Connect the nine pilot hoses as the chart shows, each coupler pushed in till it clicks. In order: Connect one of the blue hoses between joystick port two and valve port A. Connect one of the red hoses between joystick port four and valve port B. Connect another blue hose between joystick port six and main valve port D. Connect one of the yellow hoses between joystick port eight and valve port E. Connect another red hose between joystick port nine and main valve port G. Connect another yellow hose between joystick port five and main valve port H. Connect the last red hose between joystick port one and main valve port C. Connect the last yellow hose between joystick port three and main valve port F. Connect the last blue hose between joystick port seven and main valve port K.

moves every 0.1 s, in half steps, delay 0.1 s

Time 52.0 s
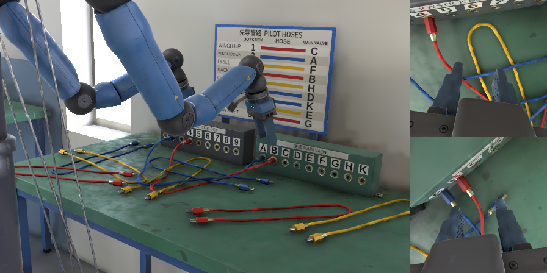C514 R550584597529595510530500405058e482555537 L489583630525596514546501411056e407554587

R490504475500566503500 L530502392500548503500
R488504474501564504500 L531504393500548503500
R488504477501562504500 L528506396498546501500
R490504480500554503500 L524508411498538501500
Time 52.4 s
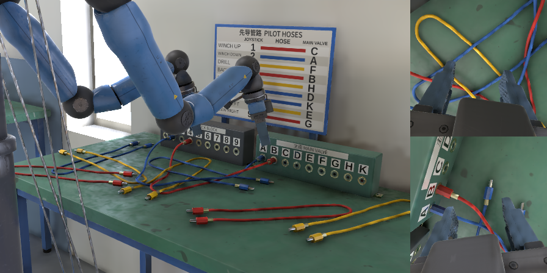C514 R548585592527596495481500402060e482554538 L496583606527596504511501401060e409555580

R491502484500542503500 L518510433498530501500
R494500492501526502500 L512508459498520501500
R498500497501512502500 L506504481500510500500
R499500498
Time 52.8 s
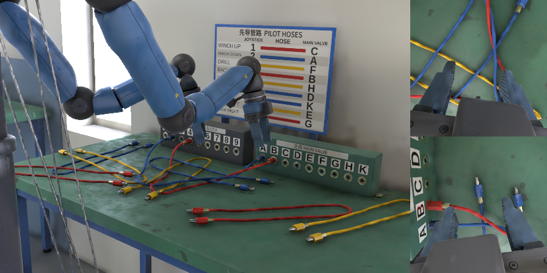C514 R546585589523597488455500411060e482553539 L499585593526597498491500400060e411555577

L499500498
hold
hold
B500499500
B500492500
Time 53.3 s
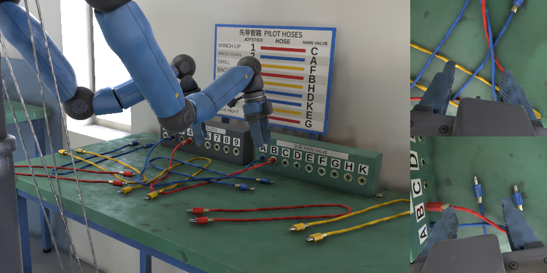C514 R546585589523597488454500411060e483553539 L499585593526597498490500400060e410555577

B500481500
B500468500
B500459499
B500455499
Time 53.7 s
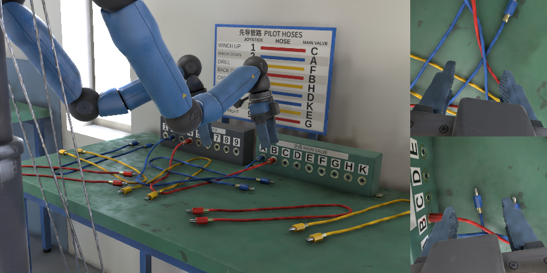C514 R555585582523596488454500411060e492553531 L508585586527596498490500400060e420555570

B500456500
B500462500
B500474500
B500488500
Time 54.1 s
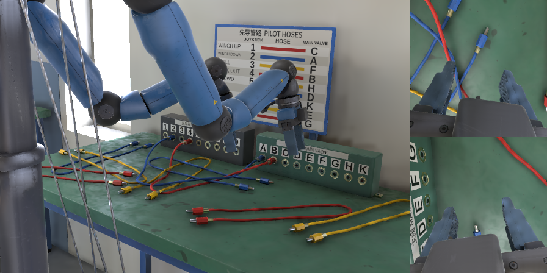C514 R571586570522597489454500411060e506553521 L524586574526597498490501400060e434555559

hold
hold
hold
hold
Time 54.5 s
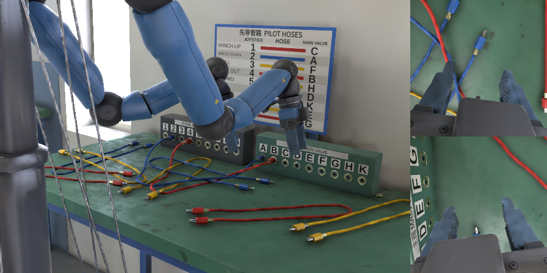C514 R569585571523597488454500411060e506553521 L522585575526596498490500400060e434555559

hold
hold
hold
hold
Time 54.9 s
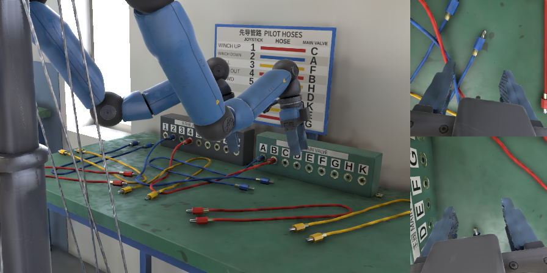C514 R571586570523597488454500411060e506553520 L524585574526597498490501400060e434555559

hold
L498500501500500500474
L502506499500502500500
L506514498500506500500
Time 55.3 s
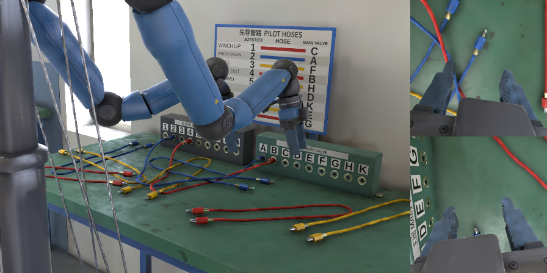C514 R570585571523597488454500411060e506553520 L523586575526596498490500401060e434555559

L510530497500510500500
L514542499500514500500
L516552498500518500500
L520558497500520500500
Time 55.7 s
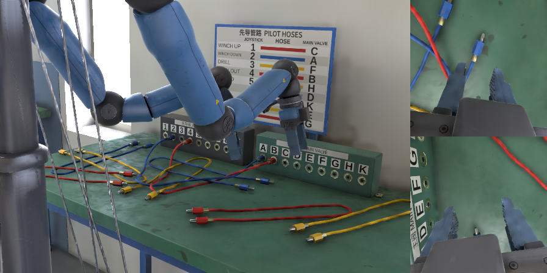C514 R570585570523597488454500411060e506553520 L526595574525597495479500402034e435554559

L520560497500520500500
L518558497502518499500
L513554498500512497500
L508548497499508498500
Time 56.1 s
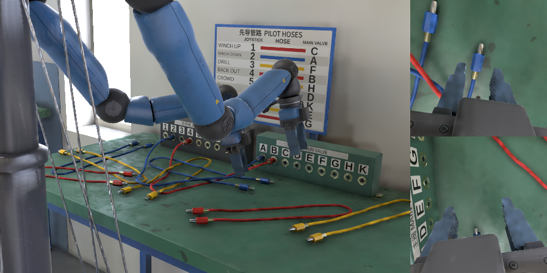C514 R570586570523597488454500411060e506553520 L530608574525597492467501406034e438552560

L503540500500504500500
L500532500
L500522500
L500514500
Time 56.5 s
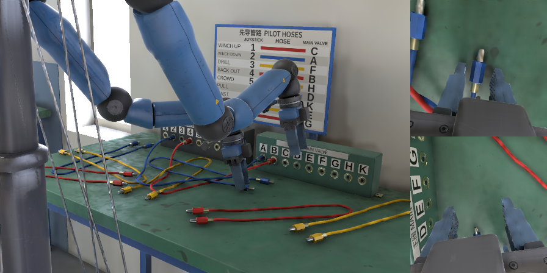C514 R570586570523597488454500411060e506553520 L531616574524597491465500406034e439552560

hold
hold
L500500500500500500466
hold
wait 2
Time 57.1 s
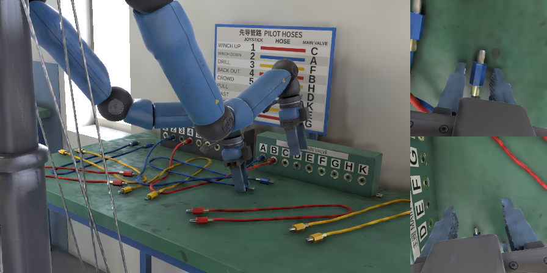C514 R570585570523597488454500411060e506553520 L531617574524597491465500406034e439551560

hold
hold
hold
hold
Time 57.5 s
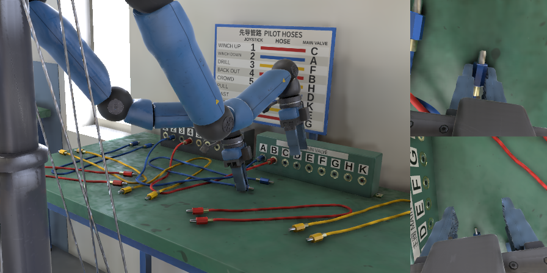C514 R570586570523597488454500411060e506553520 L531617574524597491465500406016e439551560

R489498505 L500494500502502499500
R478496514 L498488501504506495500
R459492528500498500500 L498484501508512487500
R438488541 L500482503515520479500
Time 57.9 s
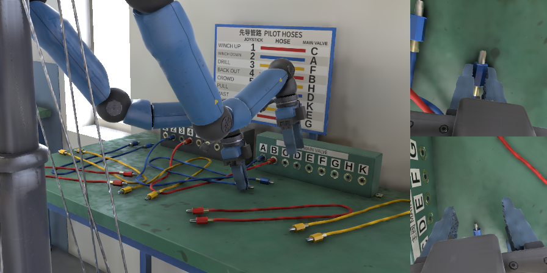C514 R565585574523597488454500411060e504553522 L531615574529596493460505408016e436553560

R421488551502496499500 L501482504519530471500
R411492558505494496500 L502486506520536463500
R409498559505496496500 L501488504519540459500
R415504557502496499500 L501486502518540460500
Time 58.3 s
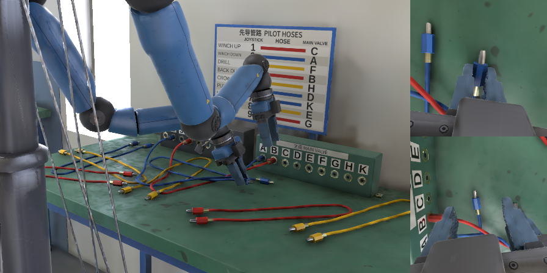C514 R547583586525596491457503410060e496554525 L531611575551586496443530424016e424560557

R432510545 L502488503514534468500
R450512534500498503500 L503492500509526476500
R471510518 L503496500505516484500
R487504509500500503500 L502498499501508492500
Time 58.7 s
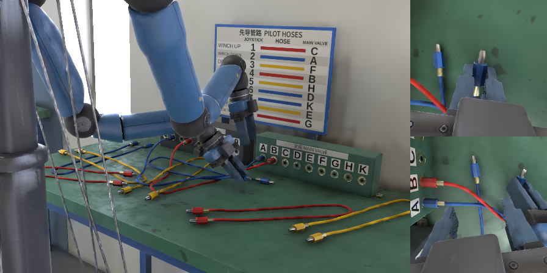C514 R535585594525596491459502409060e492554528 L531610575565575491437547438016e417563557

hold
hold
R499498498500500500500
hold
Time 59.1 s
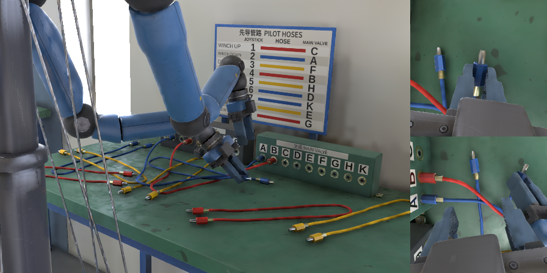C514 R534585594524597491459502409060e492553529 L531609575566574489437548440016e416563557

R500500500
hold
hold
L501500502
hold
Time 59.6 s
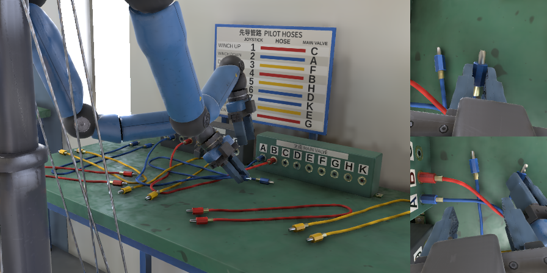C514 R534585594524597491459502409060e492553529 L532610575566574489437548440016e416563557

hold
hold
R506504498501500502500
R514510495501502504500
R527518490502502509500
